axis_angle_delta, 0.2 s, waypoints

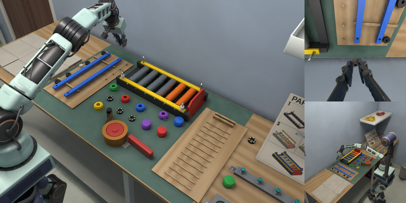R 800 217 142, 42 13 -90, -32 95 -1, 16. Base. Camera -100 -663 924, 57 42 -70, 61 -79 2

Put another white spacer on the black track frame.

position: 0.7 -9.1 2.2; rotation: 0.90 0.44 0.04 1.1; gripper: 0.0
base: 0.0 0.0 0.0
